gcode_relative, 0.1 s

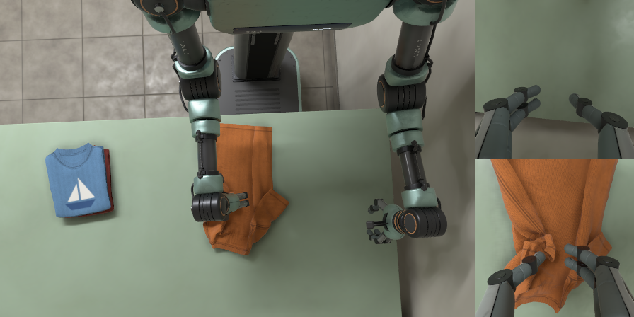R 485 -133 66, 0 24 -97, -13 96 24, 29, tips 0 -24 146, 12 22 147, -12 22 147. L 560 270 122, 9 -14 -99, -100 0 -9, 44, tips 0 31 146, 12 -30 147, -12 -30 147. Base. Camera 427 -124 1215, -6 1 -100, 5 100 1

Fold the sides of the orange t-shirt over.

T1 G91 G1 X0.1 Y-3.5 Z4.6 A0.0 B0.4 C-2.9 S29.3
T2 G91 G1 X0.0 Y0.0 Z0.0 A0.0 B0.0 C0.0 S43.9
